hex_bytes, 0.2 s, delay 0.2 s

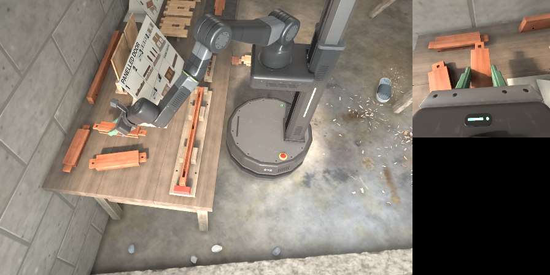R -402 997 710, -73 67 13, 18 0 98, 44. Base. Camera 1849, -1 83 55, 100 2 0

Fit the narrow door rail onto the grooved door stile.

8617FD5CD84C65D812B1A800800800
